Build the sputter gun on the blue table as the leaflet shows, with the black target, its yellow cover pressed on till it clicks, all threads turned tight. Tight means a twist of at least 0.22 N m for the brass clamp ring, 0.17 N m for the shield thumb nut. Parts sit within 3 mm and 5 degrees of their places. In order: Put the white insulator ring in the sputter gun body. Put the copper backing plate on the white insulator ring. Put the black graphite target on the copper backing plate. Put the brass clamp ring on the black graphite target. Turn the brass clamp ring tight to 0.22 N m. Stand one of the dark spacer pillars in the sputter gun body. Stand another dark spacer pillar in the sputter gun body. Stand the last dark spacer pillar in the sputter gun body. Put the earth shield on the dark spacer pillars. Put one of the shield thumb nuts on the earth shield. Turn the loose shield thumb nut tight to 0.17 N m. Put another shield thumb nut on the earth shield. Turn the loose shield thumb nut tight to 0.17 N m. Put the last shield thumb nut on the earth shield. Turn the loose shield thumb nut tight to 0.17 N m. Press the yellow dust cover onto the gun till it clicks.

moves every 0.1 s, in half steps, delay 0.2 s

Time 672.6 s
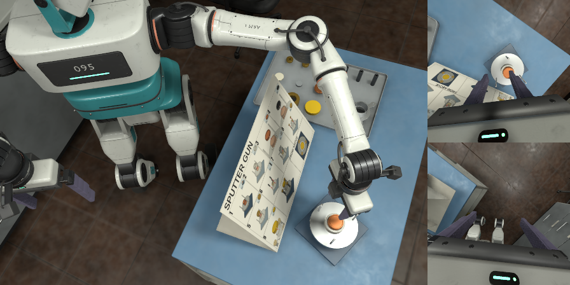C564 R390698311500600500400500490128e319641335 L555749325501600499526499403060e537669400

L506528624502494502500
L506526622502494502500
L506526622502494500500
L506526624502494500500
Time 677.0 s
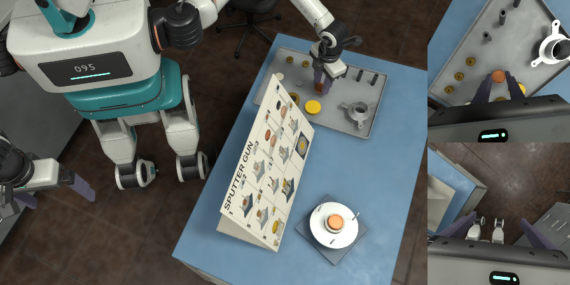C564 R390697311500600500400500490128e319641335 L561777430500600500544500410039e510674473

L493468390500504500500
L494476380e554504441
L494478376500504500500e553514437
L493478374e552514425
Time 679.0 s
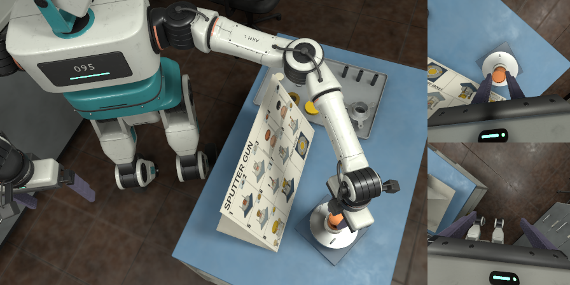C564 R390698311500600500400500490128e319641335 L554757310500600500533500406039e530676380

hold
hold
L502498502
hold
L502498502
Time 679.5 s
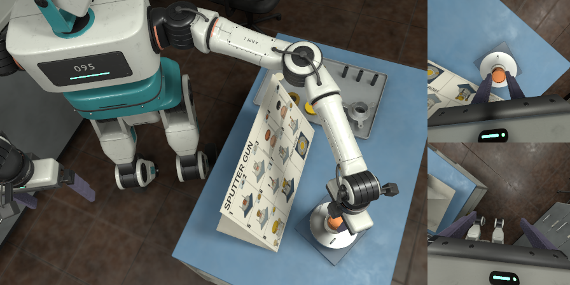C564 R390697311500600500400500490128e319641335 L554757310500600500533500406039e530676380

L502498502
hold
hold
hold
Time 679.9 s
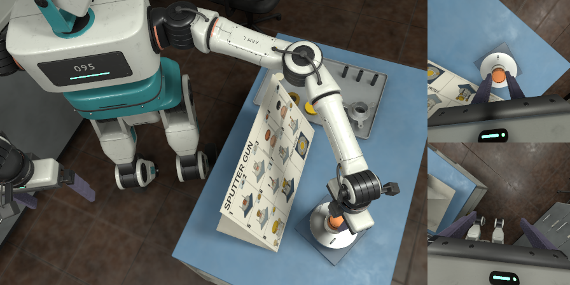C564 R390697311500600500400500490128e319641335 L555757310500600500533500406039e530676380

L500506500
L500510500
L498512500
L498510500
L500506500
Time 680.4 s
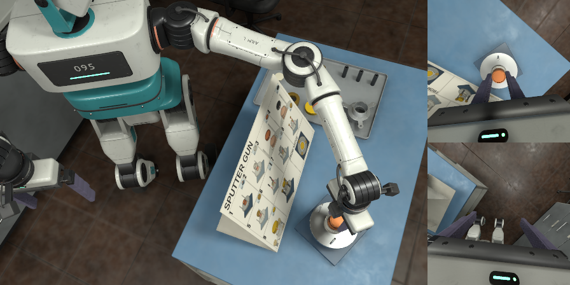C564 R390697311500600500400500490128e319641335 L555759310500600500533500406039e530677380

L500502500
hold
hold
L500500500500500500511
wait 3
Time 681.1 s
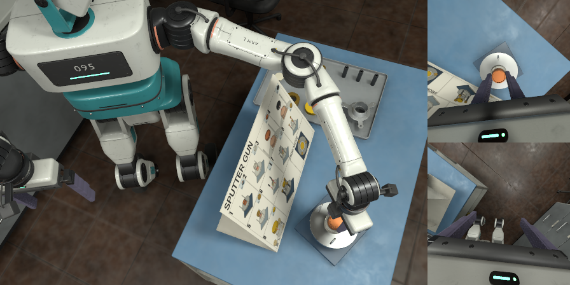C564 R390697311500600500400500490128e319641335 L554760310500600500533500406039e530677380

hold
hold
L500492500
L500476500
L504454514500498500500
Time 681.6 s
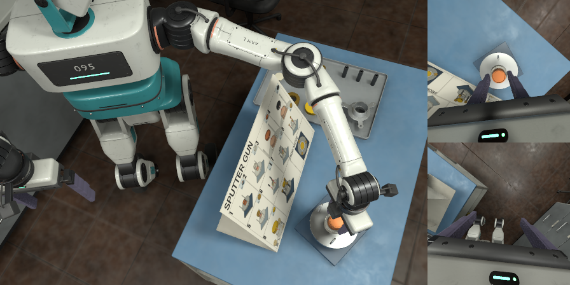C564 R390697311500600500400500490128e319641335 L554759310500600500533500406050e530677380

L508436535500494502500
L514448567500486502497
L520482598500480502500
L524510618500478502500
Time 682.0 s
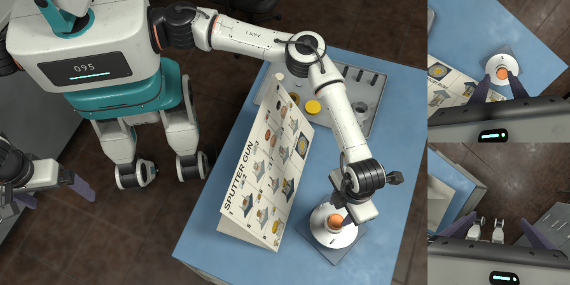C564 R389698311500600500400500490128e319641335 L556748318500600499538499408050e534673389

L525518624498476502500
L525518626500476502500
L523516626500476504500
L521516624500476504500e487506608
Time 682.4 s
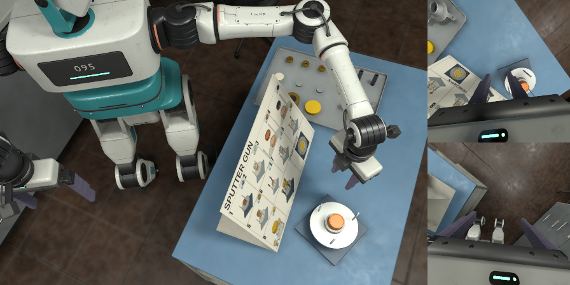C564 R390697311500600500400500490128e319641335 L561751344500600498554499416047e538674416

L516518623500474504500e478510605
L510520624500474502500e470508604
L505522624500474502500e462506603
L495522625498472502500e455506598
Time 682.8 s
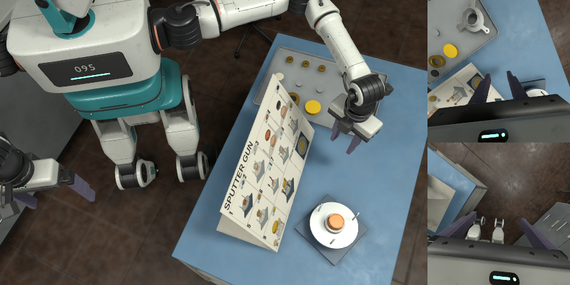C564 R390697311500600500400500490128e319641335 L565755371499600497569499427047e533676440

L486524622498470502500e445502599
L476526622498470502500e438502592
L468526619498470504500e432500587
L452528608498470504500e423502582
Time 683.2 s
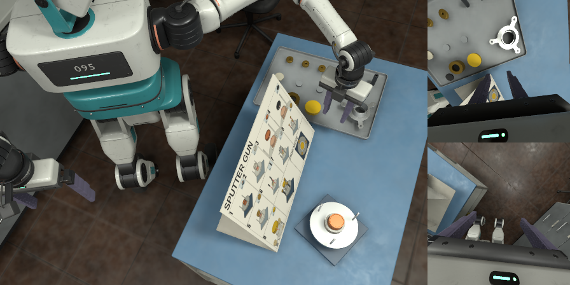C564 R390698311500600500400500490128e319641335 L562760398498600495583499444047e521677462

L435530598500472502500e420486574
L418526574498474502500e428448557
L406524553498478502500e446414535
L398520536500480502500e470384503
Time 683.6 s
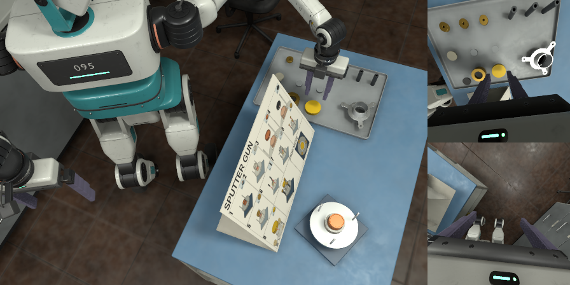C564 R390698311500600500400500490128e319641335 L548766419498600493593499464047e505672477

L392518525500482502500e491374477
L402522509498486502500e510404465
L423530493498490502500e530448460
L450536484498494502500e544484461
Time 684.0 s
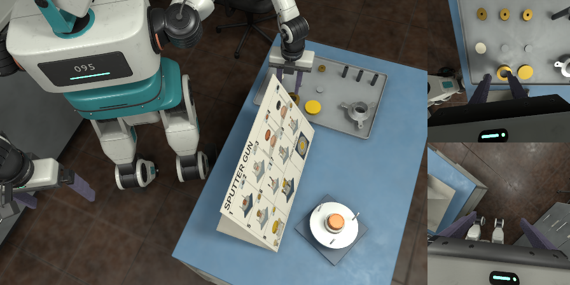C564 R389697311500600500400500490128e319641335 L526770424499600492597499476047e502649475

L473534479e546504462
L488524483e535508472
L497512490
hold
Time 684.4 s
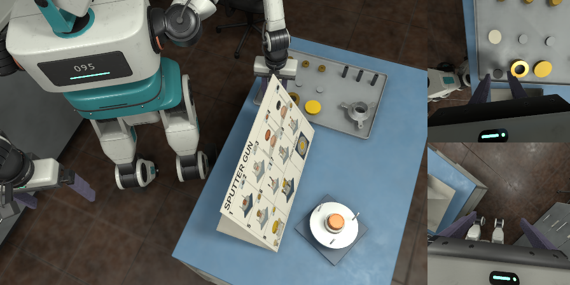C564 R390698311500600500400500490128e319641335 L519777421498600491598500479047e509647468

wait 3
L500500500
L498502500
hold
hold
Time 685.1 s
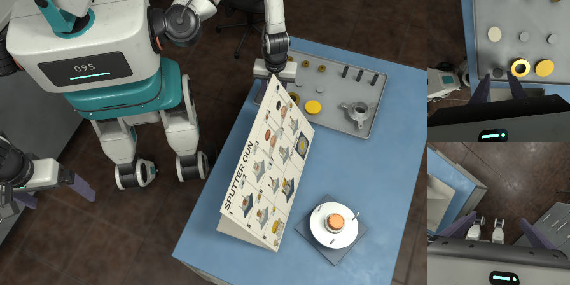C564 R390697311500600500400500490128e319641335 L519778420498600491598500479047e511648467

hold
L498508500
L496518502
L498522502
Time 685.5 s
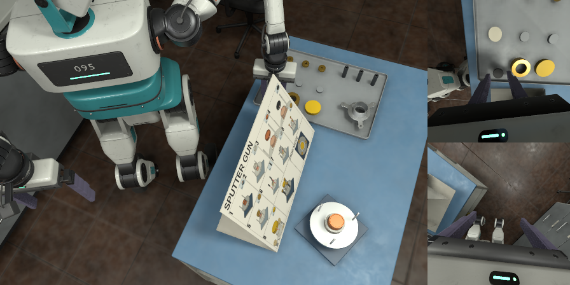C564 R390697311500600500400500490128e319641335 L519779421498600491598500479047e511649467

L500520502
L500512500
hold
hold
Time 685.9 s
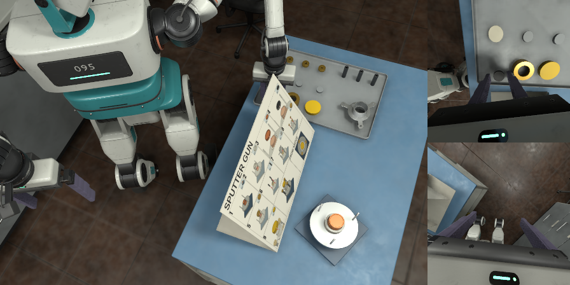C564 R390697311500600500400500490128e319641335 L518783421498600491598500479047e512652467

L500500500500500500460
L500500500500500500460
L500500500500500500460
L500500500500500500464
hold
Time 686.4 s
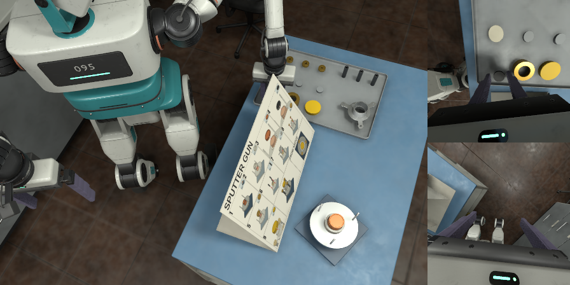C564 R390697311500600500400500490128e319641335 L518783421498600491598500479032e513652467

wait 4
L500482500500504500500
L502464502500506500500
L512446515500512500500
L531438525500518500500e484412464
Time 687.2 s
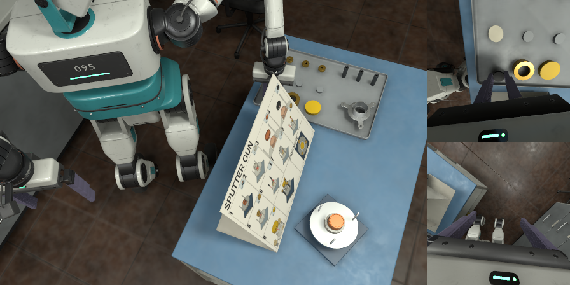C564 R390697311500600500400500490128e319641335 L518780421498600492597500477032e511648467

L568448516500518500500e501434454
L604464496500516500500e510488481
L620474478500518500500e517528504
L617476466498518500500e528542501
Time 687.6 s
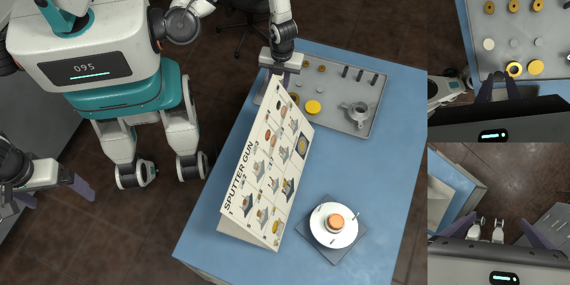C564 R389697311500600500400500490128e319641335 L526769424497600492595500467032e509636461

L604474444500520498500e540540481
L589472421500524498500
L569472403500526498500
L550472393500526498500
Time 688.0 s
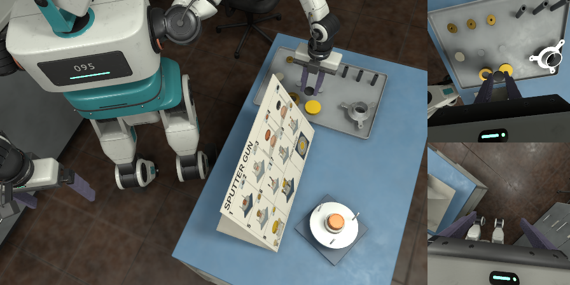C564 R390698311500600500400500490128e319641335 L553763414495600492588500452032e518646457

L535472385500526498500e546532442
L524474380500528498500e544540443
L514476378500526498500e541542437
L506480377500524500500e538548431
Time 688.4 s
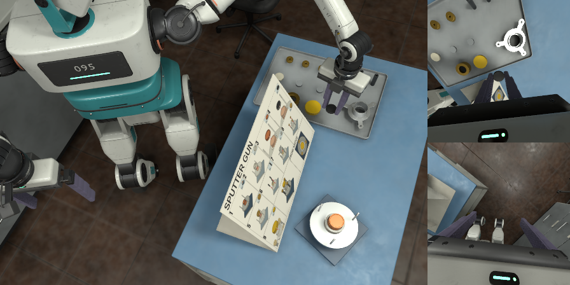C564 R390697311500600500400500490128e319641335 L563756391494600494576500436032e528653445

L497482375500524500500e534556428
L491482374498524498500
L484486377498522498500
L480488378500522498500
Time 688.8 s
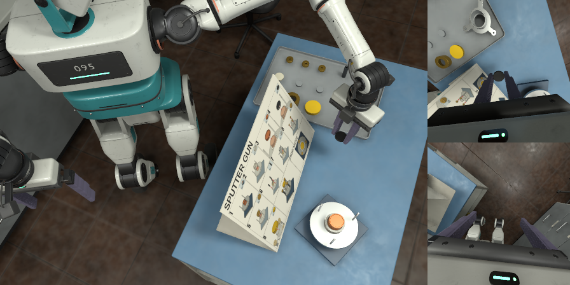C564 R390697311500600500400500490128e319641335 L564752367493600495565501424032e535662433

L478488378500522498500
L475488376498522500500
L475488376498522500500e482548379
L476492380500520498500e471528374
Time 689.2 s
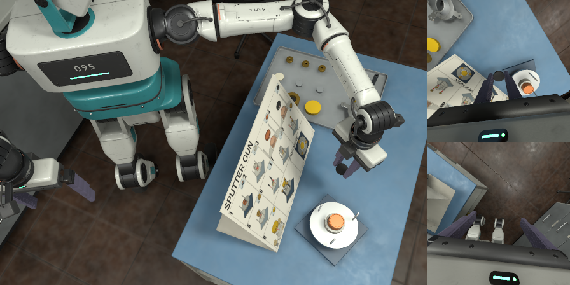C564 R390697311500600500400500490128e319641335 L560749340492600496550500414032e538677413

L480508398500518496500
L485530423500514498500
L495542458498508498500
L500540486
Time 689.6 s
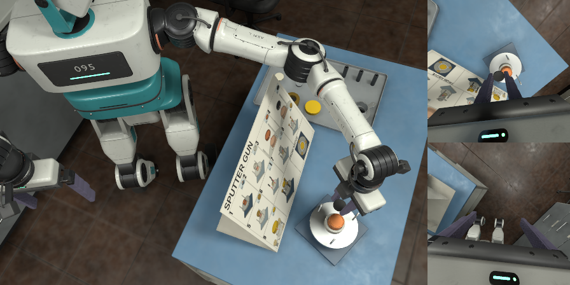C564 R389698311500600500400500490128e319641335 L555748315491600498537501407032e532685386

L504524500
L502508502
hold
hold
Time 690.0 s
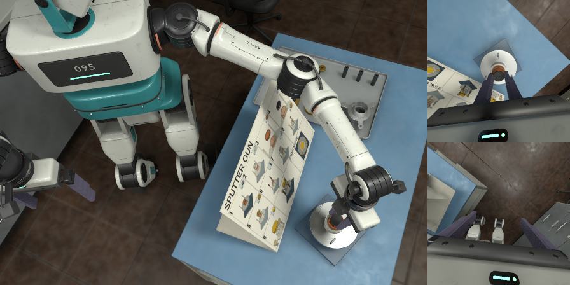C564 R390697311500600500400500490128e319641335 L554756310492600497533500406032e529688380

L502506502
L502512502
L500512500
L500510500
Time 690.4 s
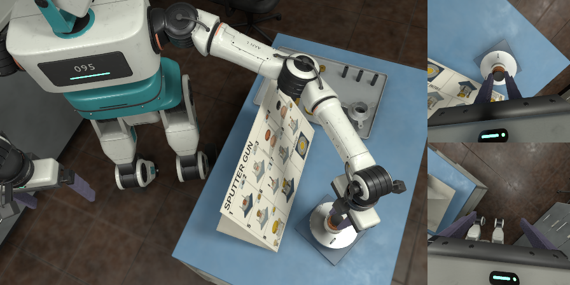C564 R390697311500600500400500490128e319641335 L554757310492600497533500406032e529688380

L500506500
hold
hold
L500504500500500500511
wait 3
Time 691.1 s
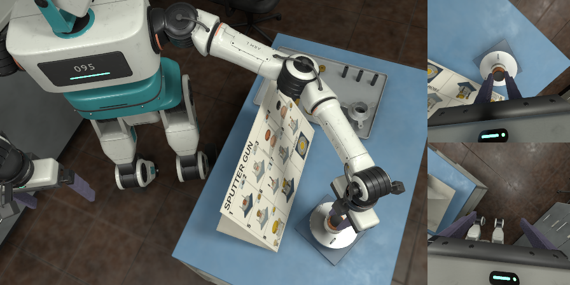C564 R389697311500600500400500490128e319641335 L554758310492600497533500406032e529689380

hold
hold
hold
hold
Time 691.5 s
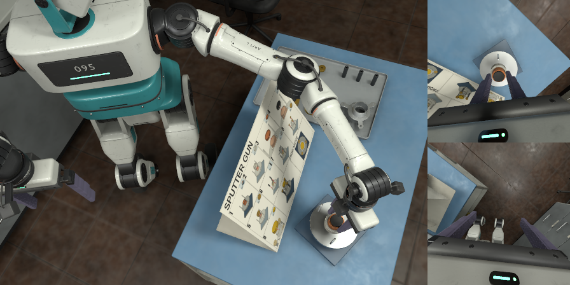C564 R390697311500600500400500490128e319641335 L554758310492600497533500406043e529689380

hold
L500484502
L501468510500498500517
L505460542502492500500
L509466577502488500500
L514486603502484498500
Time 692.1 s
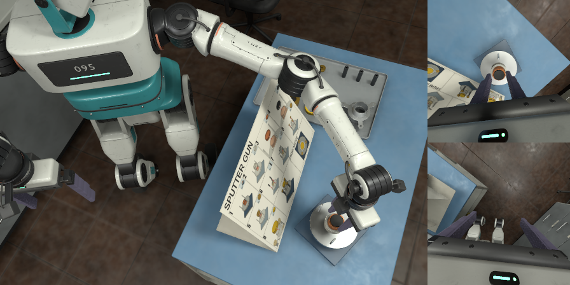C564 R390697311500600500400500490128e319641335 L554754312492600497535500406043e531687385

L514508617502482498500
L512518621502482500500
L512518623504482500500
L512518623504482500500
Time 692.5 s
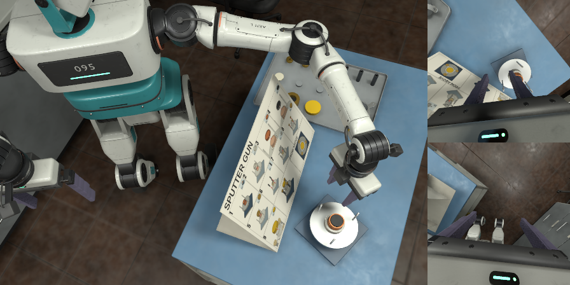C564 R390697311500600500400500490128e319641335 L557752334495600497546500411060e538679411

L514520623502482500500
L514518623502482500500
L514518623502482500500e476440569
L514518623502482500500e473450564
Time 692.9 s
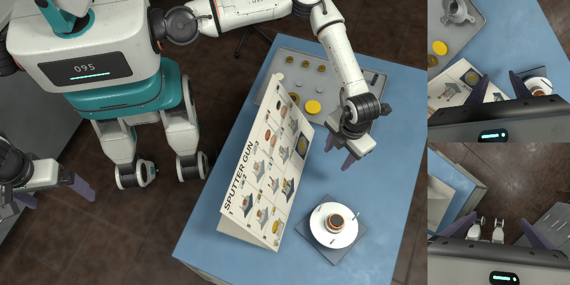C564 R390697311500600500400500490128e319641335 L560756361497600498558500418060e535663430

L512518621502482500500e471454558
L506520622502482498500e468458552
L500520621504480498500e466462550
L486520618504478498500e465464546
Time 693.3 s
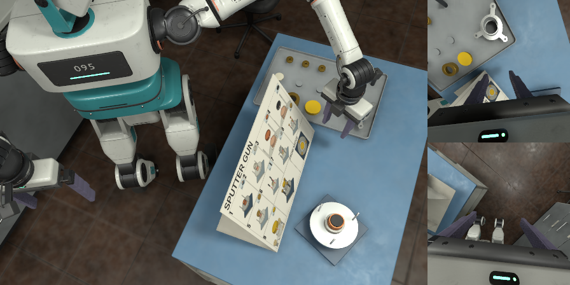C564 R390697311500600500400500490128e319641335 L563760387498600499568500427060e529652443

L467522611502478498500e463464543
L434524588502478500500e462462535
L409522565502478500500
L398522542500482500500
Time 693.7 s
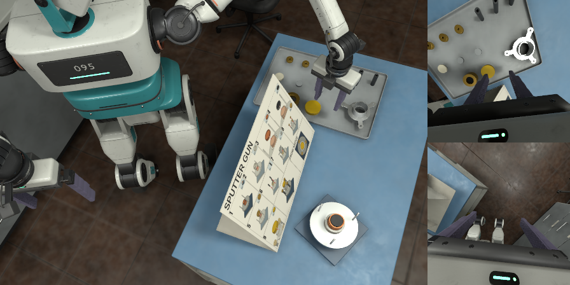C564 R390698311500600500400500490128e319641335 L558765412500600500579499439060e520644453

L405522527500484500500e487466491
L435526514500490502500
L468528506
L490520501
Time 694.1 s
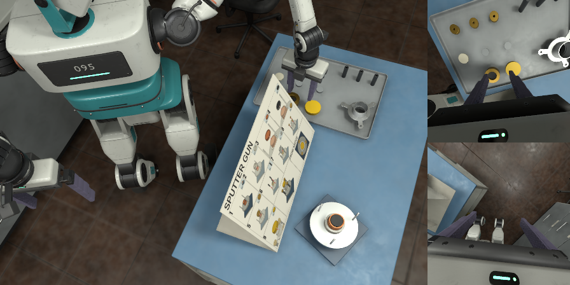C564 R389697311500600500400500490128e319641335 L537770421501600500587499450060e517637452

hold
hold
hold
L500500498
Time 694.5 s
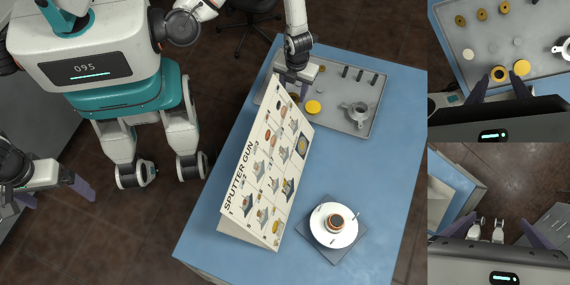C564 R390697311500600500400500490128e319641335 L535773421500600500587500451060e519639450

hold
L500508500
L500520500
L502530500
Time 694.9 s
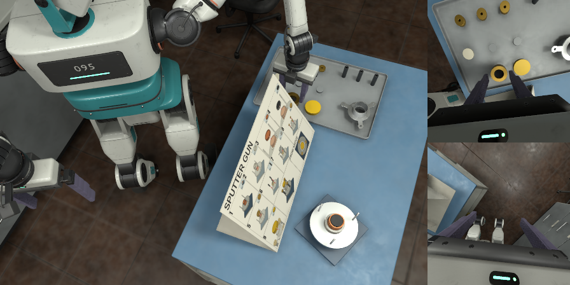C564 R389697311500600500400500490128e319641335 L535774421500600500587500451060e519639450

L502534500
L500526500
L500512500
hold
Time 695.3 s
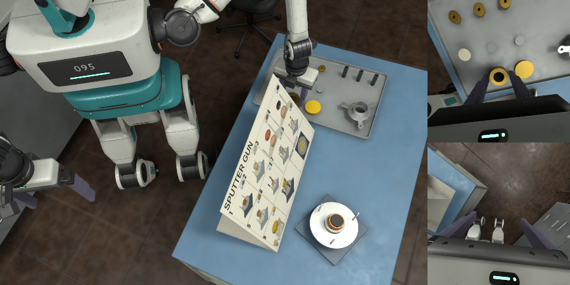C564 R390697311500600500400500490128e319641335 L535780421500600500587500451060e524643447

hold
L500500500502498500460
L500500500502498500460
L500500500500500500460
